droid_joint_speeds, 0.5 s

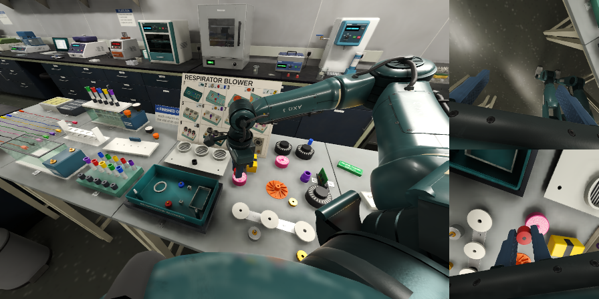R joints 111 54 -117 122 -86 75 165, 383 -217 91, 1 0 -100, 98 -18 1, 23. L joints -7 115 18 104 116 -94 20, 373 424 265, 0 0 -100, 0 -100 0, 110. Torso joints 390. Base. Head -26 41. Camera 105 -37 476, 68 -33 -66, -43 -90 0

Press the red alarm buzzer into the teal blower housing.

[-0.09, -0.82, 0.13, -0.35, 0.18, -0.11, -0.16, 0.88, 0.00, 0.00, 0.00, 0.00, 0.00, 0.00, 0.00, 0.00, -0.002, 0.000, 0.000, 0.000, 0.00, 0.00]
